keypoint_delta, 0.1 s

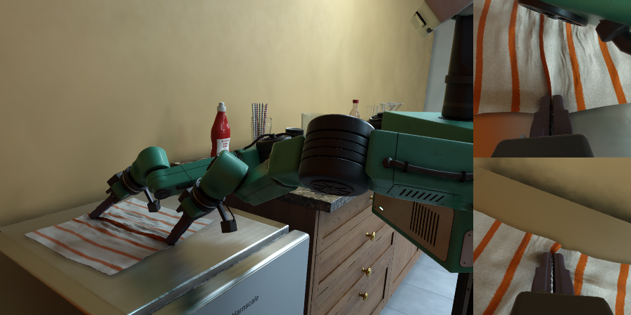R -353 371 937, -71 67 22, 29 0 96, 2. L -132 371 800, -51 79 32, 53 0 85, 2. Camera 387, 1 22 98, 100 -4 0

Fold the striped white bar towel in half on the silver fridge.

R500505501498499496501499504 L499503501504500503499500495
